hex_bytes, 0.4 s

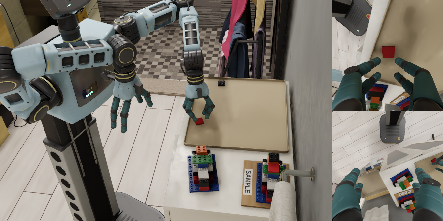R -166 777 919, 0 100 0, 55 0 83, 112, tips 19 -66 131, 19 66 131, -19 66 131, -19 -66 131. L 42 1008 1157, 5 97 -25, 97 1 22, 29, tips 19 23 131, 19 -22 131, -19 -22 131, -19 22 131. Base. Camera 1062, -5 64 76, 100 8 0

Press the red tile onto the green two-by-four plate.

80080080080080080000080080080080080080080080080080080080081A80C8647FC8017E5BD6800800800800800800800800800800800800800800800
